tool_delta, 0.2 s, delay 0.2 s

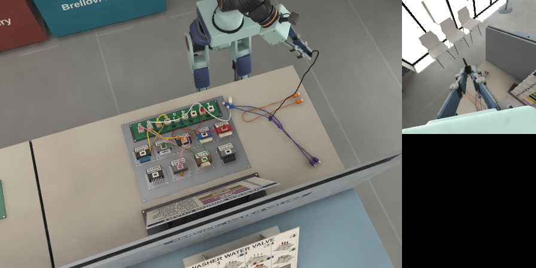R 366 971 667, 74 64 -20, -27 0 -96, 15. Base. Camera 1550, 3 93 37, 100 -3 0

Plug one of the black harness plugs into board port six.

R529464528500500500485 B500500500
